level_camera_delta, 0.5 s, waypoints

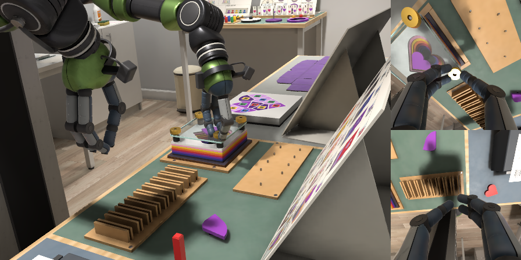R -162 243 618, 0 100 0, -49 0 -87, 7, tips 0 -13 145, 12 11 146, -12 11 146. L 22 333 850, -1 100 4, 33 4 -94, 14, tips 0 16 144, 12 -16 146, -12 -15 146. Base. Camera 414, -3 36 93, 100 8 0

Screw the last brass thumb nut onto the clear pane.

R500500500500500500501t500500500i500499500m500499500 L496499500499639500486t500488495i500510496m500511496 B500500500
